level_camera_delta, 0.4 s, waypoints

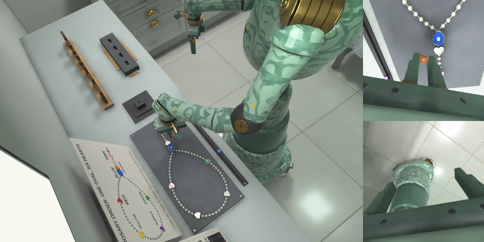R -17 934 973, 0 100 0, 21 0 98, 110. L -121 967 505, 1 100 1, -98 1 -22, 16. Base. Camera 1895, -8 86 50, 100 9 0

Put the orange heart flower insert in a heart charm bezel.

R500500501 L471500486500458500484 B500500500
